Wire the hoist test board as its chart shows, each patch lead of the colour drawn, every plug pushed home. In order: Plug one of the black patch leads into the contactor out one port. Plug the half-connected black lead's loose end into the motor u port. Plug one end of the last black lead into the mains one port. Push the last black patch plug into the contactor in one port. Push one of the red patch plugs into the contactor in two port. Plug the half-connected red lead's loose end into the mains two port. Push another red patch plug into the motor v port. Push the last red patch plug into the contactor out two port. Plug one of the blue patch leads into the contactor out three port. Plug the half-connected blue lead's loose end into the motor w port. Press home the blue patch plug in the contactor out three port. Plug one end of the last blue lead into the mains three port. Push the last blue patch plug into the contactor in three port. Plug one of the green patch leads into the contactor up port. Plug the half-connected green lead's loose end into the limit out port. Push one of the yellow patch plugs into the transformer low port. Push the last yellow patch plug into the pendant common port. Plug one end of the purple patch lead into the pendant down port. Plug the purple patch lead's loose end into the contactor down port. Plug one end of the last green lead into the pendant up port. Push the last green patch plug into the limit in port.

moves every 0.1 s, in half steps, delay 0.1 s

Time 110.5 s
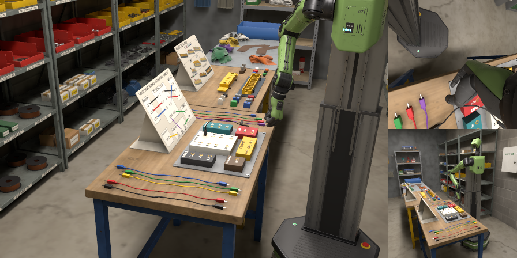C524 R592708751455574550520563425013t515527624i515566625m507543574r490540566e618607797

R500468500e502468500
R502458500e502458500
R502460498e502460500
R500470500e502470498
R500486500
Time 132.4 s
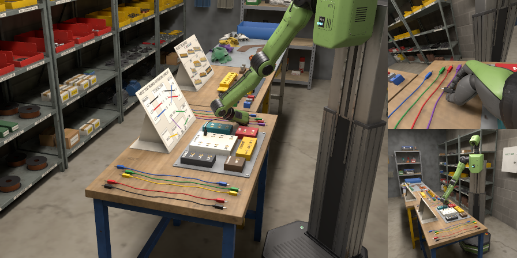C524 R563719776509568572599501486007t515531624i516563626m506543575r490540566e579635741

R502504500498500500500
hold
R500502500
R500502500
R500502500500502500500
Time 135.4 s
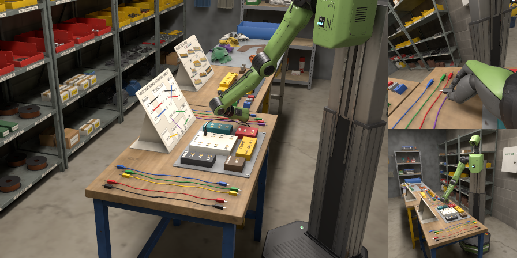C524 R564712774517562576598497482002t515534625i517558626m507545563r490543556e580635742

R494484492504506496500
R494482490504506496500
R494482488504506496500
R494482488504506494500
R494482488504506494500
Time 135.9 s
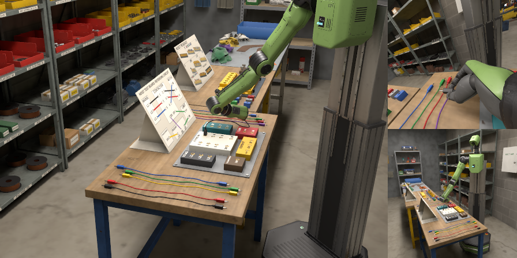C524 R562707771523559577597494476002t515534625i517558626m507545563r490543556e576633740

R496484490504506494500
R496488490502506496500
R498492494502504496500
R498494496
hold
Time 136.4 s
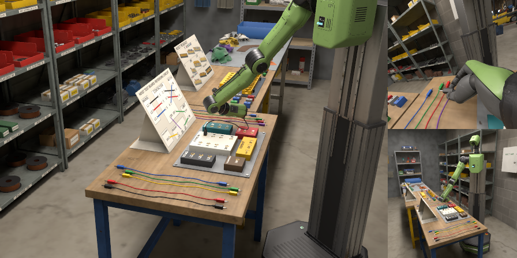C524 R562704769528557578596491472002t515534625i517558626m507545563r490543556e573631737

hold
hold
R486500494500498508500
R472502489499496516500
R462502485499494522500
R457502483499492528500
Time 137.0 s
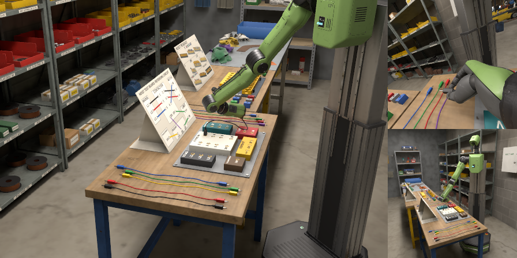C524 R558705768522558578596498474002t515534625i517558626m507545563r490543556e575632738

R451498478499492532500
R453498480497492536500
R455496481499494536500
R459494483499496538500t501513496i501487496
R465490483499496538500t501511496i501488496
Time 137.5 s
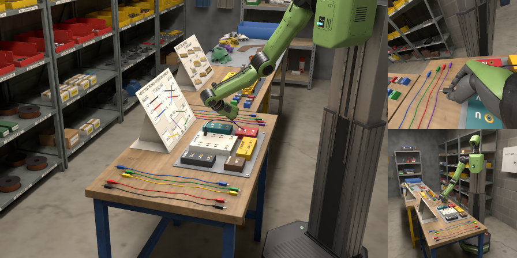C524 R545704763499563578594527479002t515535625i516558626m507545563r490543556e581636742

R471490483497496538500
R474488485497498538500
R478488487497500536500
R482490487497502536500
R486490490495502536500
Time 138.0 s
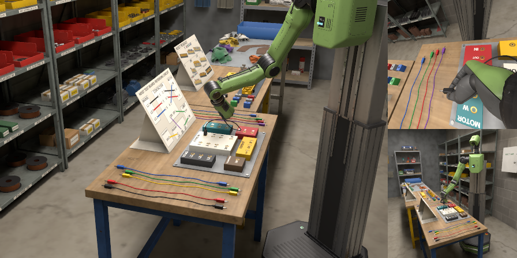C524 R537701759477560576580556480002t515535624i516558626m507545562r490543556e590638748

R490490492495504538500
R494490492493506538500
R498490492493506536500
R502492492491506534500
R506494494489508534500
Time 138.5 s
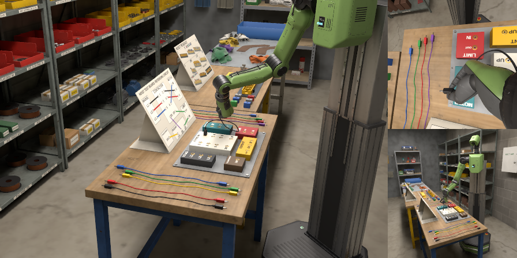C524 R534699756461554574556578473002t515535624i516558626m507545562r490543556e600639755

R508494496489510534500
R512496498487510534500
R514498496485510532500
R516498497483512529500t501512497i503486495
R514496496481512529500t501510497i502487495
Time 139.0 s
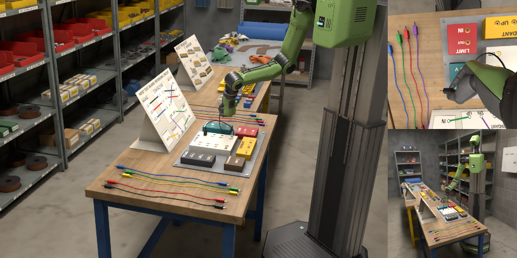C524 R536697755452550572528587459002t515535624i516558626m507545562r490543556e611638764

R514494496479512529500
R514492494477510527500t501511497
R512492492477510525500
R510490492475508525500
R508488492473508525500
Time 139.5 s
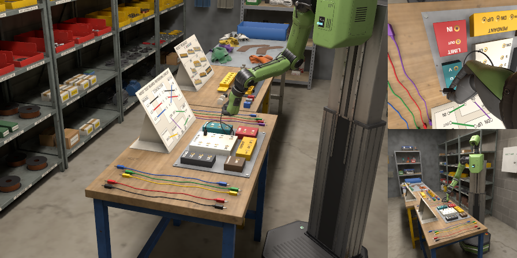C524 R540696754447551568501580441002t514534624i516557626m507545562r490543556e621633775

R510486490471508523500
R508486490471506521500
R506486490469504519500
R504484490469502517500
R502484488468500515500
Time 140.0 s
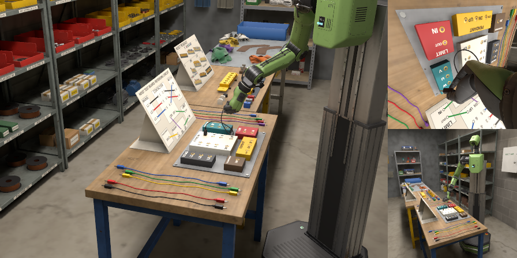C524 R541692751440557556483560422002t514534624i516557626m507545562r490543556e625624786

R500484490468500513500
R496484492468498511500
R496484494466496509500
R496486494466494505500
R498486494466492503500
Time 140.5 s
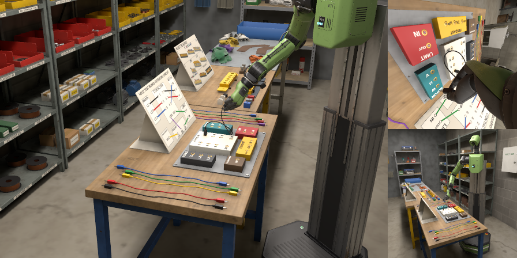C524 R541688748434565537480532407002t514534624i516557626m507545562r490543556e622612797

R498488492468492499500
R502490492468494497500
R502494492470498495500
R498502498474502495500
R494510502480508495500
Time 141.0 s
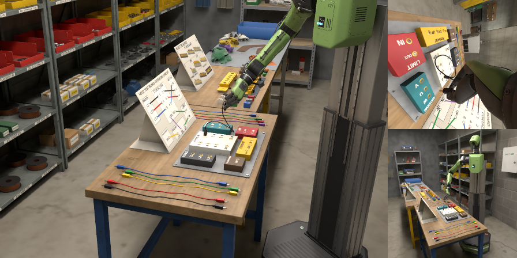C524 R541686745434574514485505401002t514534624i516557626m507545562r490543556e618605802

R488520506486514498500
R486530508492518500500
R486538506496518502500
R490540504498518500500
R494538500498516500500
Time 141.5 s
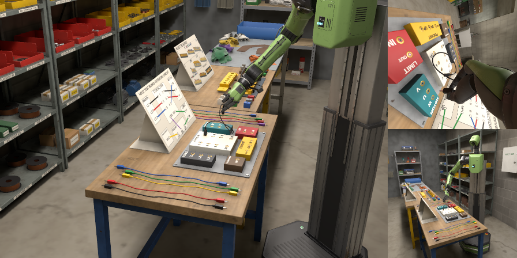C524 R538693747436576515472496404002t514534624i516557626m507545562r490543556e622614795

R496536496498514500500
R498528494500510500500
R502520496500506498500
R502510498500504500500
hold
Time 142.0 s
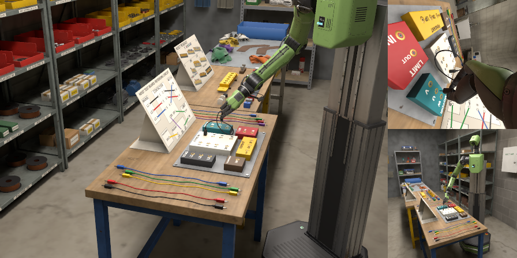C524 R537701746439576521462495407002t514534624i516557626m507545562r490543556e625621789

R500500500500500500500
hold
R500500500
R498504500500496506500
R496510500502492510500
R494510500
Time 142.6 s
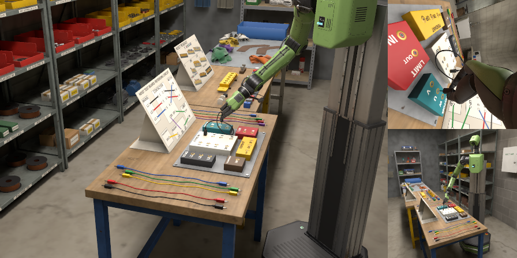C524 R537702746437575519464494407002t514534624i516557626m507545562r490543556e625622788

R492508498
R494506498500502500500
R496506498500502500500
R496504500500502500500t500512497i502488496
R496504500500502500500
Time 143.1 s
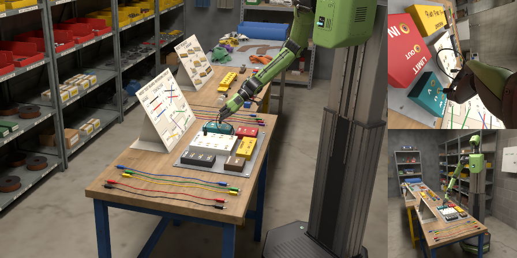C524 R535704746435573520465494407002t514534624i516557626m507545562r490543556e625624786

R496504498500502500500
R496504498500502500500
hold
R502504500
hold
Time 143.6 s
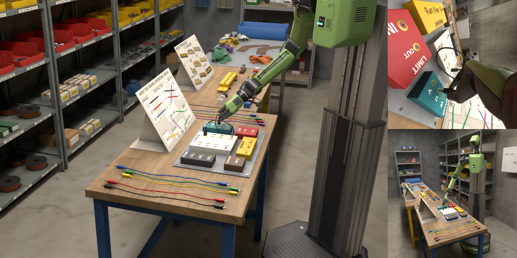C524 R534704746435573521463494407002t513535625i516558626m507545562r490543556e625625785

R502504500
hold
hold
hold
R500506502t502514495i503484494
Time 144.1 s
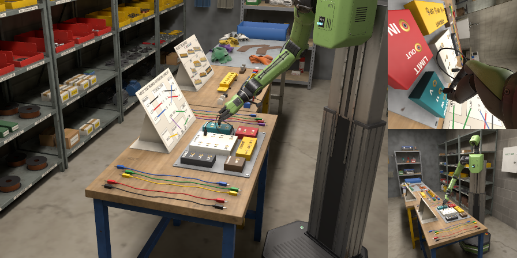C524 R535705746435573521463494407002t513535625i516558626m507545562r490543556e625625784

R502510502502498502500t502515495i503483494
R502510502t502517494i503481493
R502510504500500500500t504519493i504478491
R502510504500502498500t504522491i505475488
R502510504t505525490i506472487
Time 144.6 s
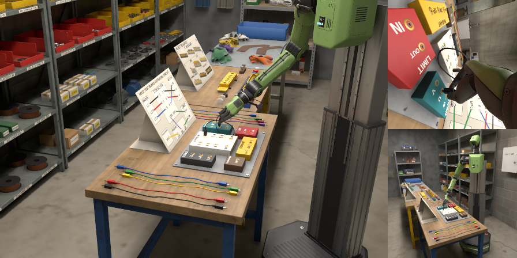C524 R535707746434572521464493407001t513536624i516558626m507545562r490543556e625626783

Rt505528488i506469484
Rt507531486i507467482
hold
hold
R502504508
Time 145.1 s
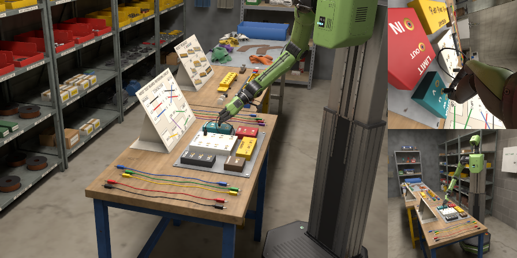C524 R535707745434572521464493407000t512536624i516557626m507545562r490543556e625627783

R502502510
R504506510
R504510510
R508514510
R508516510502502498500
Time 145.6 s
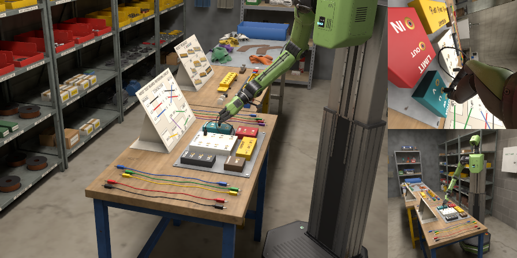C524 R535707746434572520464493407000t513536624i516558626m507545562r490543556e625626783

R506516510
R504516512502504496500
hold
R506514512
hold
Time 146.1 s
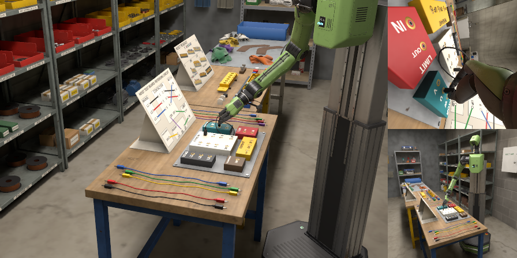C524 R535707746434572521463493407000t512537624i516558626m507545562r490543556e625627783

hold
R504506508502500498500t509530486
R502502506
R502504506
R504510508
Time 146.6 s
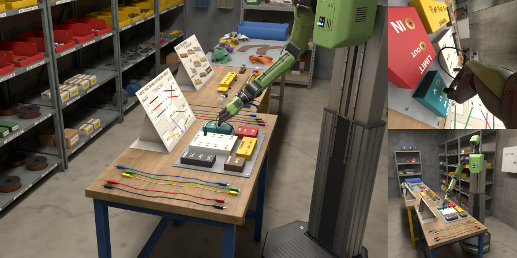C524 R535707746434572521463493407000t514536624i516558626m507545562r490543556e625626783

R508514508502502498500
R510516510
R508516512502502496500
R506518512502504496500
Rt507530486i507468483
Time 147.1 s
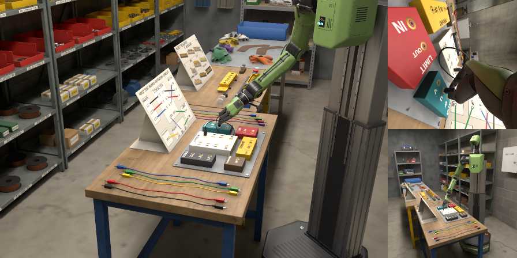C524 R535708746434572521463493407000t513537624i516558626m507545562r490543556e625627782

R508516512
hold
hold
R504504508502500498500
R500500504500500500500t505523491i505474489
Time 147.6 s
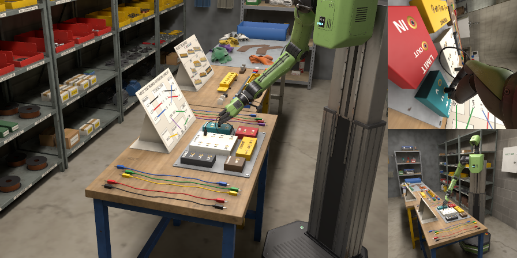C524 R535708746435573521463493407000t513537624i516559626m507545562r490543556e625627782

R500500504t501508497i501491497
R500500504t499500500i500501500
Rt499498500i500502500
Rt499496500i500502500
Rt500496500i500503500
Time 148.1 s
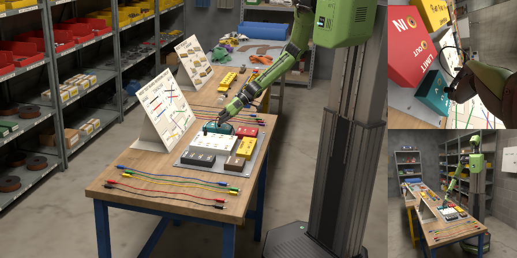C524 R535708747435573521463493407004t512535624i515562626m507545563r490543556e625627783

Rt501493500i499506499m500499505r500498504
Rt502494500m500499504r500497506
Ri500502499m500500506r500497507
Rt501498501m500500503r500499506
Rt501499501m500498505
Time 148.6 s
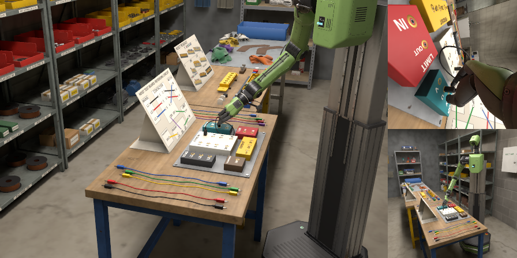C524 R535708747435573521463493407013t514528624i515567625m507545568r490539563e625627783

R504494498500500500500i500499500m500498504r500501503
R508490498500500498500m500499504
R512484498498500496500
R514478496498498496500
R518474495498498494500m499501501
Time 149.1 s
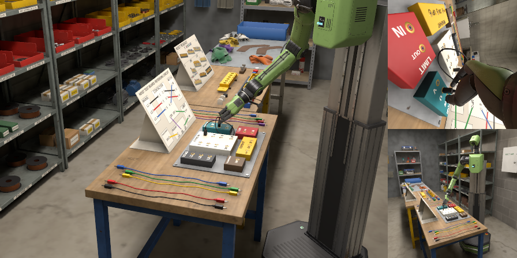C524 R537705746436574520463494407013t515527625i515567625m507543573r490540566e626624786

R522470495498498492500
R524468495496498492500
R524466493496496492500
R524466491496496492500
R526464491498496490500
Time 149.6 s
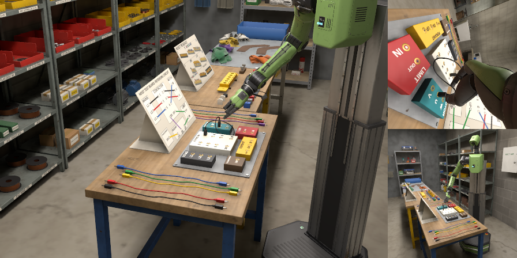C524 R543697744441579516465494406013t515527625i515567625m506543574r490540566e626616794

R526466491498498488500
R526466491500498488500
R526466491500498488500
R526464489500498488500
R526466489500498488500
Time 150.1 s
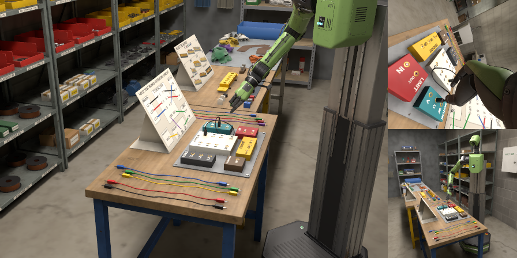C524 R551688742450585515466497406013t515527625i515567625m506543574r490540566e623606802

R526466487500498488500
R525466481494502488500
R523466475490504486500
R523470473484506486500
R521472469480506485500
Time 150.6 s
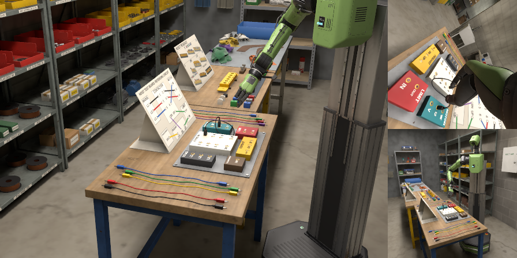C524 R557679736461591510464495407013t515527625i515567625m506543574r490540566e617597806

R519474469478508485500
R517474469476508485500
R513480470478508487500
R511484474482506489500
R509488482486504492500
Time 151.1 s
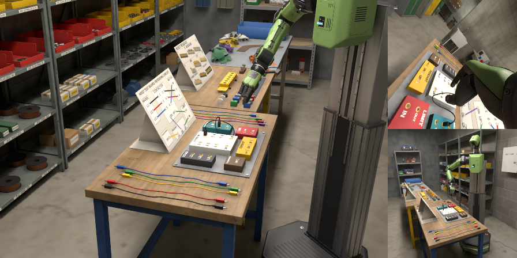C524 R562674728472596495457483412013t515527625i515567625m506543574r490540566e614594808

R506490488490504494500
R502494492494502496500
hold
R500500500
hold
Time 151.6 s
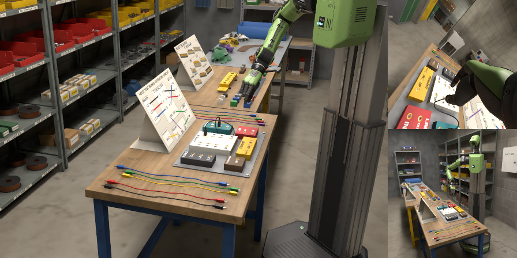C524 R563673726476597491455480413013t515527625i515567625m506543574r490540566e613593808

hold
B501500505
B503500513
B505500522
B507500531
B509500539
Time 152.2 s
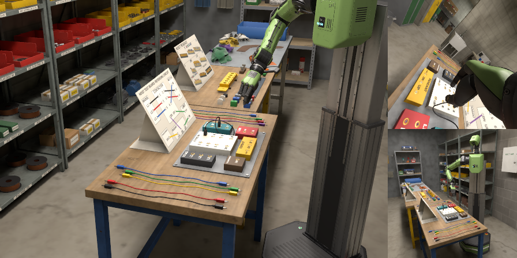C524 R560673720476596489460480411013t515527625i515567625m506543574r490540566e605593804

B511500547
R500498498 B513501554
B515501562
B516501567
B517501571
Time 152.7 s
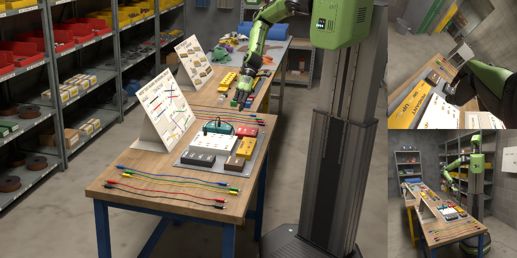C524 R552672695479597485480480404013t515527625i515567625m506543574r490540566e579593788

B518501577
B518501580
B519502583
B519502584
B519502584
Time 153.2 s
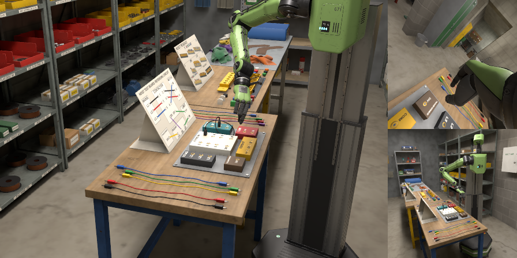C524 R550672659484597479509480402013t515527625i515567625m506543574r490540566e549593755

B519502582
B519502581
B518502579
B517502575
B516502570
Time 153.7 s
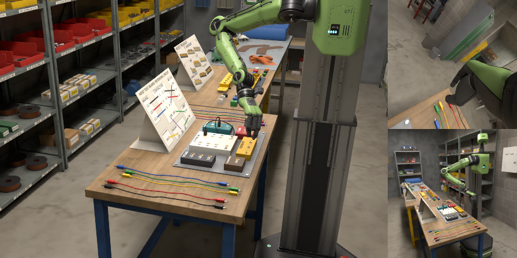C524 R559672624491597476537480409013t515527625i515567625m506543574r490540566e529593716

B515501563
B513501557
B511501551
B510501544
B508501535
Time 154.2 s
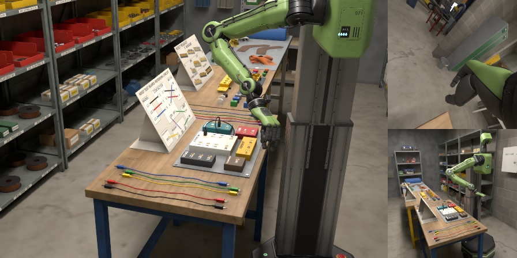C524 R571672603496597474554480418013t515527625i515567625m506543574r490540566e523593686

B506501526
B503501518
R499500503
hold
hold
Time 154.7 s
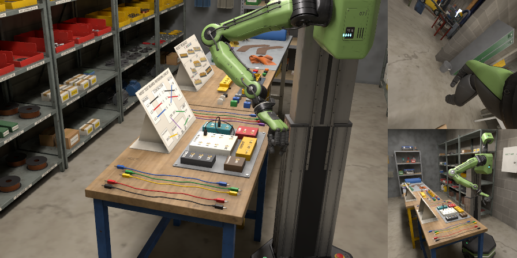C524 R575673598498597474558480421013t515527625i515567625m506543574r490540566e523593679

hold
hold
B500500500 E498500
E483500
E454500
